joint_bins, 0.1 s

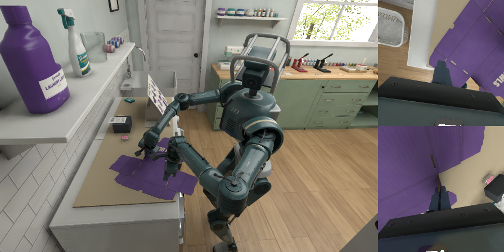R joints 85 -3 -105 57 70 -91 1, 565 -38 903, 23 -42 -88, 84 -37 40, 2. L joints 88 56 -91 119 74 -81 65, 448 216 977, 26 0 -96, 1 -100 1, 0. Torso joints 419. Base. Camera 415 829 1671, -9 -83 -55, -100 8 4

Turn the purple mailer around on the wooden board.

129 129 125 138 119 137 122 1 128 128 128 128 128 128 128 0 128 128 128 128
